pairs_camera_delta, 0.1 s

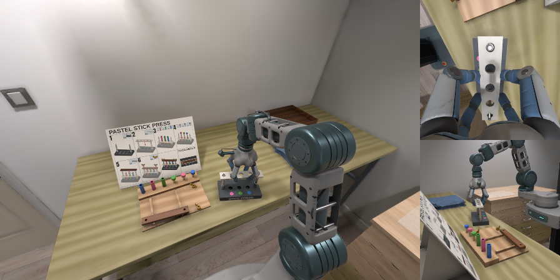R 142 155 783, 1 79 61, 65 -47 60, 56, tips 0 -37 156, 38 0 157, 0 38 157, -37 0 157. Base. Camera 725, 0 -79 -61

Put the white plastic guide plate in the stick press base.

position x=+0 y=+4 z=+3 rotation rx=+0.1 ry=+0.0 rz=+0.0 grip=-15 thumb thumb_x=+0 thumb_y=+13 thumb_z=-5 index index_x=-22 index_y=+0 index_z=-9 middle middle_x=+0 middle_y=-23 middle_z=-9 ring ring_x=+22 ring_y=+0 ring_z=-9 | base forward=+0 left=+0 turn_left=+0.0
